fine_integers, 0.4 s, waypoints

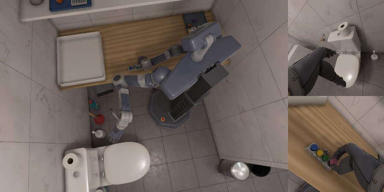R 386 152 873, 0 1 -100, 95 -32 0, 18, tips 15 30 124, 24 62 126, 6 64 125, -10 43 56, -22 42 51. L 7 641 1014, 0 0 -100, 22 -97 0, 96, tips 15 12 123, 21 -106 124, 4 -106 125, -13 -107 122, -28 -104 102. Base. Camera -179 542 2205, 23 -17 -96, -60 -80 0
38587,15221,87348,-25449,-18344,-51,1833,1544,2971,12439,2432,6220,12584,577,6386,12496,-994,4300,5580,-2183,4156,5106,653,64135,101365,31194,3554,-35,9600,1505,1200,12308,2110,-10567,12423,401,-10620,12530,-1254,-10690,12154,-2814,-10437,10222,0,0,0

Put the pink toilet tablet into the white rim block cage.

38396,15317,85873,-25451,-18344,-47,410,1685,4414,11964,2225,5439,12350,619,5814,12305,-1007,4327,5567,-2141,4158,5100,658,64132,101362,31202,3553,-37,9600,1504,1200,12308,2110,-10567,12423,401,-10620,12530,-1254,-10690,12154,-2814,-10437,10222,23,10,2
